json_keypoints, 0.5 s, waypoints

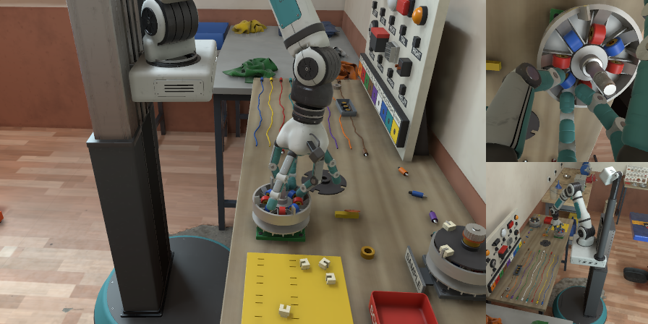R 348 -376 82, -12 -9 -99, -65 76 1, 18, tips 0 -17 147, 102 -33 138, 10 14 146, -10 13 147, -101 -33 138. Base. Camera 235 -1089 565, 1 86 -51, 100 -1 0
{"arm": {"points": [361.8, -364.3, 200.5, 360.1, -390.1, 81.7, 335.3, -361.3, 81.9], "thumb": [0.0, -17.1, 147.1], "index": [101.5, -32.7, 138.3], "middle": [10.4, 14.1, 146.1], "ring": [-9.7, 13.3, 147.1], "little": [-101.4, -33.1, 138.2]}, "base": [0.0, 0.0, 0.000]}

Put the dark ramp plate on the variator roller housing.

{"arm": {"points": [361.3, -364.5, 218.7, 359.8, -390.3, 100.0, 334.9, -361.4, 100.2], "thumb": [0.0, -17.2, 147.1], "index": [110.8, -35.8, 131.0], "middle": [9.8, 13.1, 147.1], "ring": [-10.1, 13.6, 147.3], "little": [-110.9, -36.2, 130.9]}}
